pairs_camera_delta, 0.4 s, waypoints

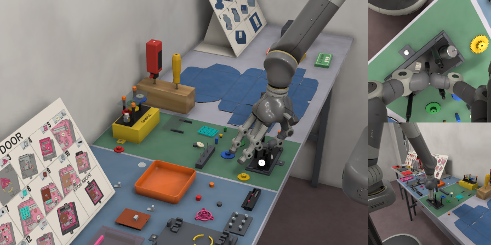R 242 74 1759, -8 88 48, -91 13 -40, 0, tips 0 -12 157, 30 101 174, 0 8 159, -30 95 176. Base. Camera 1002, 1 -86 -50

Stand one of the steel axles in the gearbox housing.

position x=+0 y=+2 z=+1 rotation rx=+0.1 ry=+0.0 rz=+0.0 grip=+1 thumb thumb_x=+0 thumb_y=+8 thumb_z=-5 index index_x=+0 index_y=+6 index_z=-5 middle middle_x=+0 middle_y=-14 middle_z=-8 ring ring_x=+0 ring_y=+0 ring_z=+0 | base forward=+0 left=+0 turn_left=+0.0
